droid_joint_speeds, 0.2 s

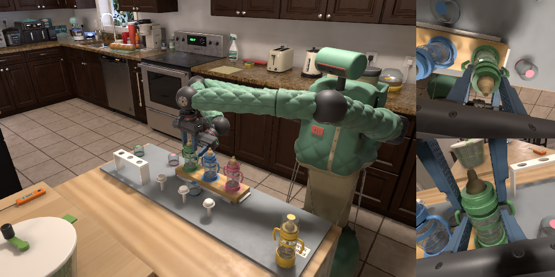R joints 118 75 -119 135 20 -58 85, 733 -368 103, 96 -1 -30, -1 -100 0, 48. L joints 115 -11 -101 65 -61 86 -111, 740 -368 147, 0 0 -100, -6 -100 0, 47. Torso joints 484. Base. Camera 1521 376 721, -69 -57 -45, -63 78 -1

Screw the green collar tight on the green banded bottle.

[0.00, 0.00, 0.00, 0.00, 0.00, 0.00, 0.00, 0.65, -0.15, 0.02, 0.21, -0.01, -0.24, 0.14, -1.86, 0.62, 0.001, 0.000, 0.000, 0.00]
